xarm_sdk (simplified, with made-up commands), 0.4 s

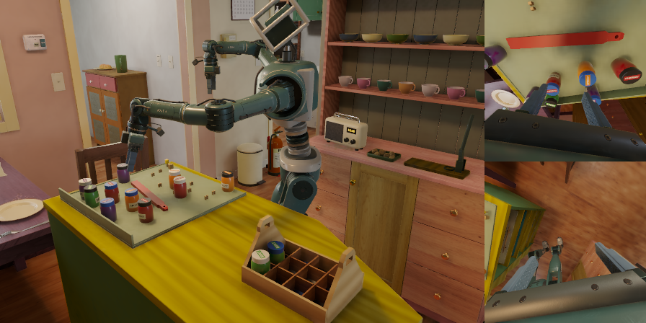R 399 -310 302, 0 0 -100, 0 -100 0, 110. L 575 395 156, 27 12 -96, -42 91 0, 66. Base. Camera 54 1612 624, 9 -93 -34, -100 -10 -1
right.set_servo_cartesian([399.1, -309.6, 301.8, 180.0, 0.0, 0.0])
right.set_gripper_position(850)
left.set_servo_cartesian([575.4, 394.5, 155.9, -179.9, 17.1, -155.3])
left.set_gripper_position(512)
base.move(0.0, 0.0, 0.0)

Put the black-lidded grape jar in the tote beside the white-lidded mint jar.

right.set_servo_cartesian([399.1, -309.7, 301.3, 180.0, 0.0, 0.0])
left.set_servo_cartesian([629.4, 308.3, 147.9, -179.6, 20.2, -168.6])
base.move(0.0, -0.1, 0.0)
